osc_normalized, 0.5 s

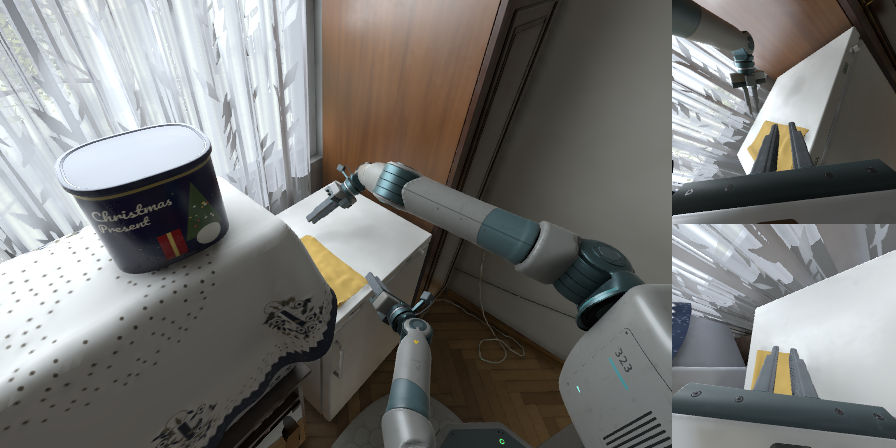R 647 -752 925, 74 14 -66, -54 -46 -70, 20. L 455 -464 933, 26 -92 -30, -74 1 -67, 18. Camera 603 170 1731, -4 -74 -67, -100 3 2

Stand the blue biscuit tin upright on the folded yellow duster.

[-0.003, 0.001, 0.163, 0.000, 0.000, 0.000, 0.69, -0.002, 0.000, 0.158, 0.000, 0.000, 0.000, 0.71]
